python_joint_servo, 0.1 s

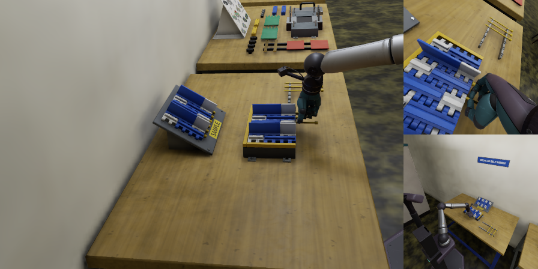R joints -49 46 -65 89 28 61 80, 584 27 38, 18 34 -92, -3 -94 -35, 0, tips 17 37 106, 19 52 108, 6 45 63, -10 43 56, -22 41 51. Torso joints 531. Base. Camera 595 1514 766, 20 -87 -45, -98 -18 -8
arm.servo_j([-0.858, 0.807, -1.139, 1.552, 0.494, 1.057, 1.403])
arm.gripper.move(0.000)
arm.move_thumb(0.017, 0.037, 0.106)
arm.move_index(0.019, 0.052, 0.108)
arm.move_middle(0.006, 0.045, 0.063)
arm.move_ring(-0.010, 0.043, 0.056)
arm.move_little(-0.022, 0.041, 0.051)
torso.move(0.531)
base.move(0.000, 0.000, 0.000)

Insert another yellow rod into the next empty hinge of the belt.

arm.servo_j([-0.857, 0.808, -1.138, 1.549, 0.494, 1.058, 1.401])
arm.move_thumb(0.018, 0.038, 0.105)
arm.move_index(0.020, 0.050, 0.107)
arm.move_ring(-0.010, 0.044, 0.056)
